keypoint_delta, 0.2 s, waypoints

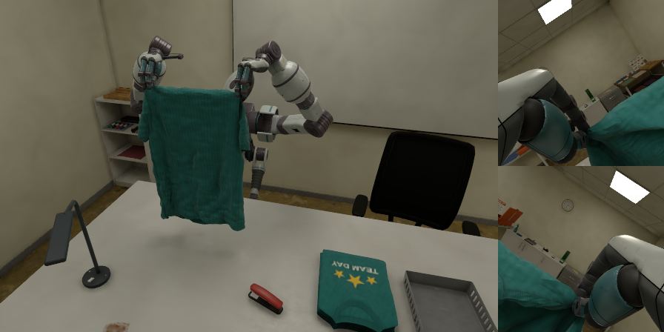R -400 316 1223, -6 82 -57, -9 -57 -82, 0, tips 22 53 151, 27 72 155, 6 65 153. L -23 315 1125, -22 82 -52, 32 57 76, 0, tips 21 -56 150, 29 -71 155, 6 -61 152. Base. Camera 1051, 1 49 87, 100 -1 0

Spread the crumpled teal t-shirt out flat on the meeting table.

R497434491501501501501501501t503526488i502477491m501492496 L498433490500502502499502502t504478490i499523490m500505497 B500500500
